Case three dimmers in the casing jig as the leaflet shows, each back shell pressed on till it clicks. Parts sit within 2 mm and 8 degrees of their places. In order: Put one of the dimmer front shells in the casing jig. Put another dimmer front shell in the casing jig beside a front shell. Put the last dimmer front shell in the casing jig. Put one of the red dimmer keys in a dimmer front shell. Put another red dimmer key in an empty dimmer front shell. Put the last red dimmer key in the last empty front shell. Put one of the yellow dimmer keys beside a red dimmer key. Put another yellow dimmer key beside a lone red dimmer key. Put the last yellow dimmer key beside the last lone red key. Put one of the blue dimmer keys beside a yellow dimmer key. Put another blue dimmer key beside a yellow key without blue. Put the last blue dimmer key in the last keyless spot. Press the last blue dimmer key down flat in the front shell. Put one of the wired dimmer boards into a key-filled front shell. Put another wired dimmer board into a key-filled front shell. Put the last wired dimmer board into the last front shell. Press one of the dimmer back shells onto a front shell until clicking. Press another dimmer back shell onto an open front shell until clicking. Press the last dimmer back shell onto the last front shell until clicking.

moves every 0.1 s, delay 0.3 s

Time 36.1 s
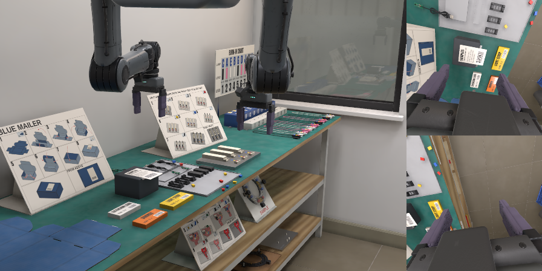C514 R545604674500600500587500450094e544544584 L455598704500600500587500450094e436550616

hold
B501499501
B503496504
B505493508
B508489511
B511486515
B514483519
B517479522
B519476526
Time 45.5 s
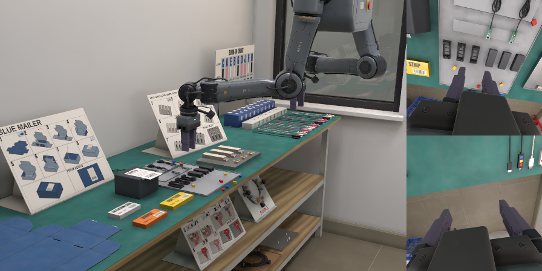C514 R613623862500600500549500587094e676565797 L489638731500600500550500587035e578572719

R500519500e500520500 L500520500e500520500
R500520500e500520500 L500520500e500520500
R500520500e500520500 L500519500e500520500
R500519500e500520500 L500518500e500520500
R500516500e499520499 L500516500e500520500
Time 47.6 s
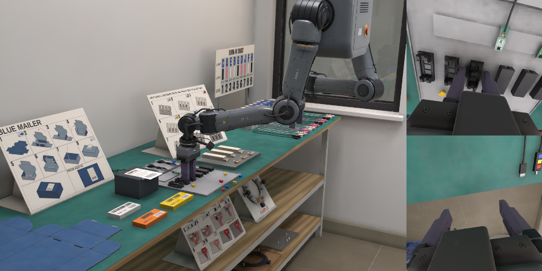C514 R613643862500600500549500587094e676588797 L489666731500600500550500587027e577595719

L500500500500500500493
L500500500500500500504
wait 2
L501491500
L502482502
L509481513
L519485526
L528492538
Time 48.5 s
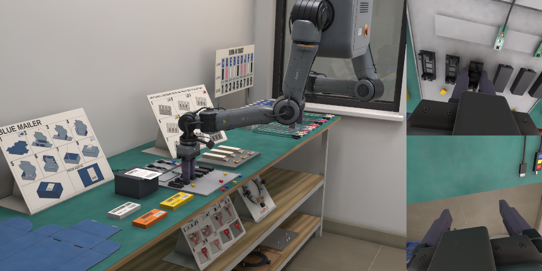C514 R613643862500600500549500587094e676588797 L489664731500600500550500587023e577595719

L533498544
L534500547500500499500
L534500547
L534500547
L535501546
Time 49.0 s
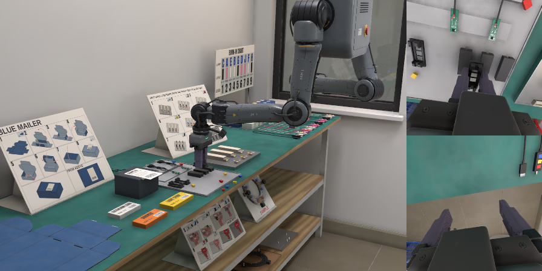C514 R613643862500600500549500587094e676588797 L503658750500600500550500587023e587596719

L535500546
L534500547
L534500547
L534500547
L534500546
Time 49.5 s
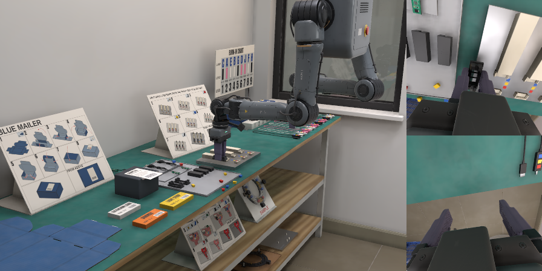C514 R613643862500600500549500587094e676588797 L522658776500600499549500587023e591596718

L534500546
L532500543
L529500539
L522502530
L515504521
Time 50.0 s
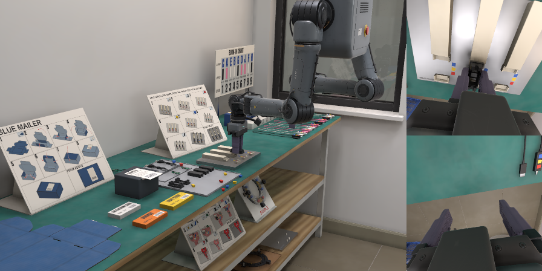C514 R613643862500600500549500587094e676588797 L542658801500600499550501587023e588596724

L508503511
hold
hold
hold
L500504499
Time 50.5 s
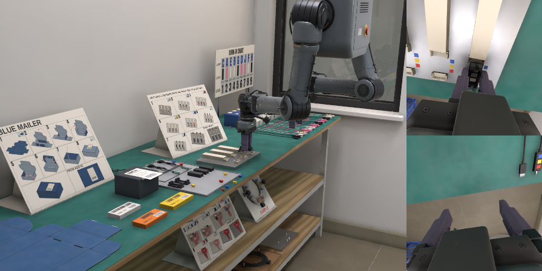C514 R613643862500600500549500587094e676588797 L551660814500600500550500587023e587595732

L500508499
L500507499
L500505500
L500504500
L500503500
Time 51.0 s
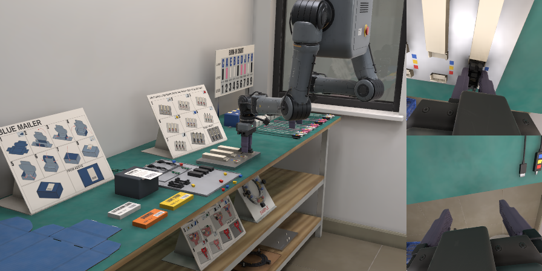C514 R613643862500600500549500587094e676588797 L551662813501600500550500587023e588595732

hold
hold
L500501500500500500510
L500501500500500500506
hold
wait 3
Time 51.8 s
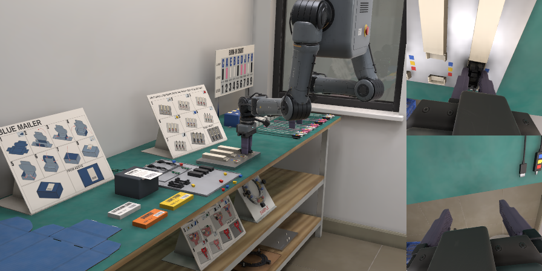C514 R613643862500600500549500587094e676588797 L551663813500600500550500587023e588595732

L500498500
L500491500
L499484498500500500506
L491485488
L482491475
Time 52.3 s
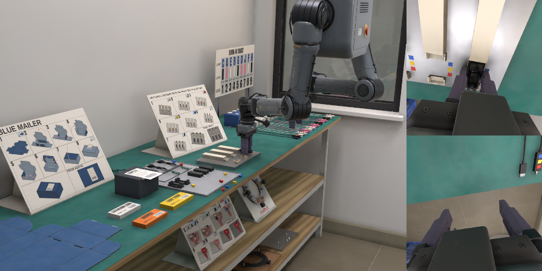C514 R613643862500600500549500587094e676588797 L551663813500600500550500587029e588595732

L472497461
L465500451
L462500447
L462500447
L462500447
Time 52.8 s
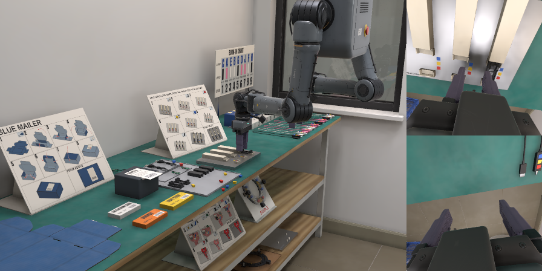C514 R613643862500600500549500587094e676588797 L543657803500600500550500587035e588596725

L462500448
L462500448
L462501447
L462500447
L461500448
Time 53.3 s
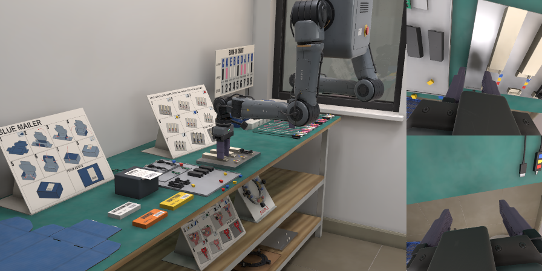C514 R613643862500600500549500587094e676588797 L521657773501600500550500587035e592596718

L461500448
L462499448
L465500451
L469501457
L476504467
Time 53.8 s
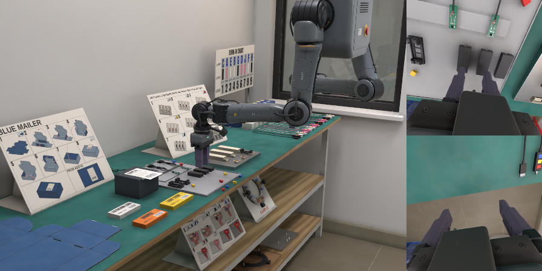C514 R613643862500600500549500587094e676588797 L502657747501600500550499587035e586596720

L483507477
L491505488
hold
hold
hold
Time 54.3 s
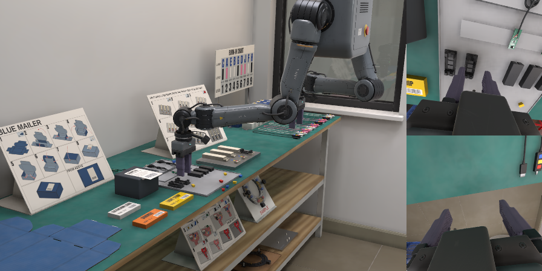C514 R613643862500600500549500587094e676588797 L485658724501600500550499587035e574594718

L500505500
L500511500
L501515501
L500515501500500500483
L500510500
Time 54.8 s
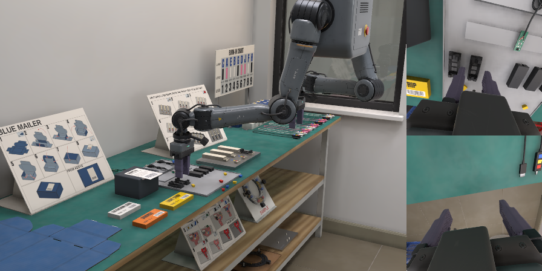C514 R613643862500600500549500587094e676588797 L483660722500600500550500587035e573594718

L500504499
hold
L500501500
hold
hold
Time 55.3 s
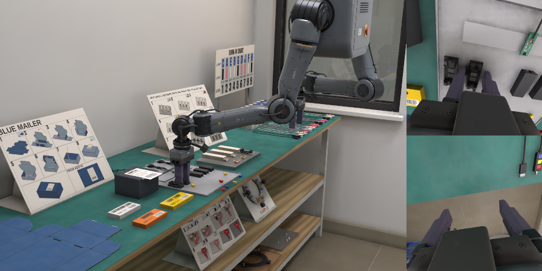C514 R613643862500600500549500587094e676588797 L483666722500600500550500587029e572594717

L500500500500500500493
L500500500500500500504
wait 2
L500491500
L502483503
L510481514
L521484528
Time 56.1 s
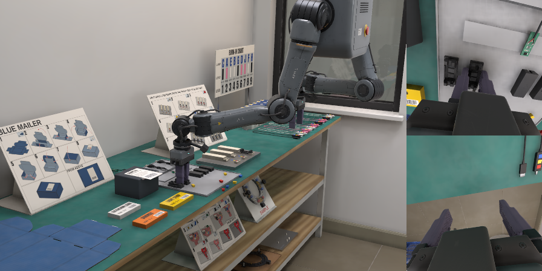C514 R613643862500600500549500587094e676588797 L483666722500600500550500587023e572594717

L531492540
L536498547
L537500549
L537500549
L537500550
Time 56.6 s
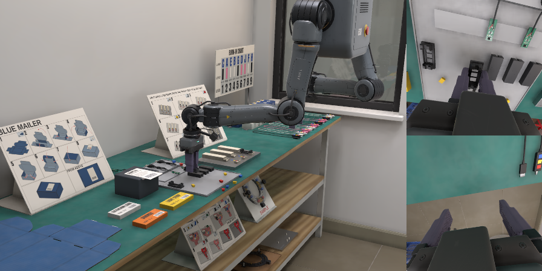C514 R613643862500600500549500587094e676588797 L494658736500600500550500587023e581595719

L537500550
L537500549
L537501549
L537500550
L536500549
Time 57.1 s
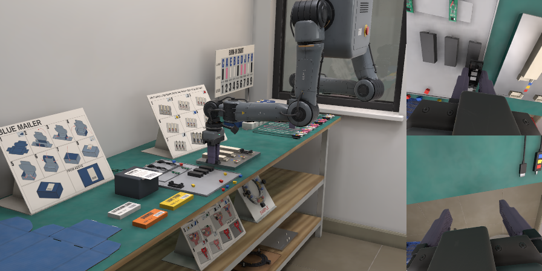C514 R613643862500600500549500587094e676588797 L513658761500600499550501587023e592596717

L534500545
L531501541
L525503532
L517504523
L509503512
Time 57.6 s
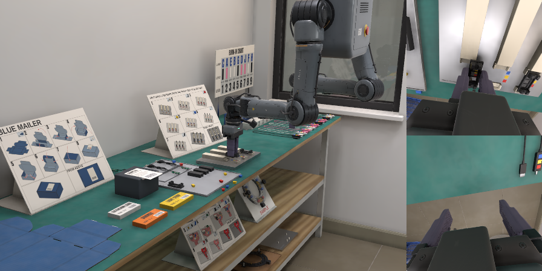C514 R613643862500600500549500587094e676588797 L536658790500600499550501587023e591596718

hold
hold
hold
L500502500
L500504500
